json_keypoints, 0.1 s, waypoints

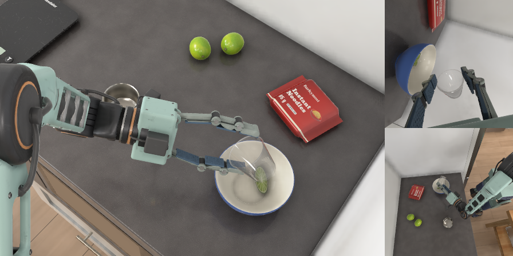R 548 28 142, 51 -84 -16, 53 16 84, 65. Camera 195 -100 857, 41 27 -87, 61 -79 5
{"arm": {"points": [487.0, 129.6, 161.8, 525.6, 21.5, 106.4, 570.6, 34.8, 177.7]}}

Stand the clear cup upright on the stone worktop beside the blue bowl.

{"arm": {"points": [486.7, 162.1, 198.3, 547.5, 78.9, 124.7, 543.5, 48.9, 199.5]}}
